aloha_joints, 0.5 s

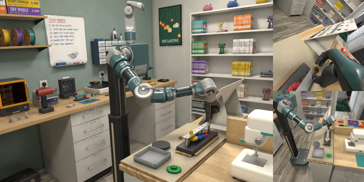R joints 53 19 -52 71 81 -79 -60, 563 18 123, -1 -1 -100, -12 99 -1, 32, tips 15 23 124, 24 70 125, 6 71 125, -10 41 66, -21 39 59. Torso joints 839. Base. Camera 990 -1192 550, -60 78 -20, 80 60 -5
[0.922, 0.337, -0.913, 1.248, 1.416, -1.385, -1.052, 0.33, 0.015, 0.023, 0.124, 0.024, 0.070, 0.125, 0.006, 0.071, 0.125, -0.010, 0.041, 0.066, -0.021, 0.039, 0.059, 0.839, 0.000, 0.000, 0.000]

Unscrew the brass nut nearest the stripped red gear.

[0.717, 0.402, -0.873, 1.676, 0.659, -1.227, 0.239, 0.34, 0.015, 0.023, 0.124, 0.024, 0.070, 0.125, 0.007, 0.070, 0.125, -0.010, 0.041, 0.065, -0.021, 0.039, 0.059, 0.839, 0.000, 0.000, 0.000]
